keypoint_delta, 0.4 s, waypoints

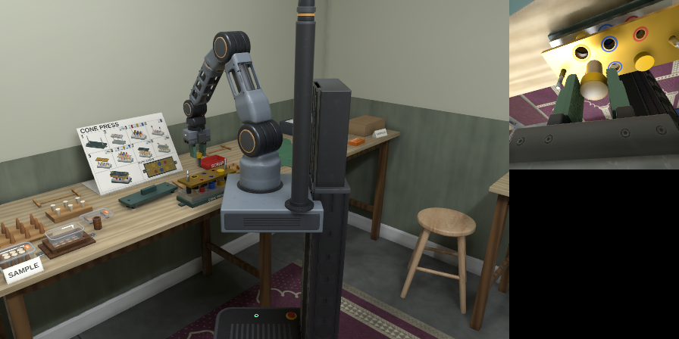R -232 544 1622, 0 100 0, 80 -1 60, 31. Base. Camera 733, 0 35 94, 100 1 0

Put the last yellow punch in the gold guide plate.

R483538488523500518473500481 B500500500
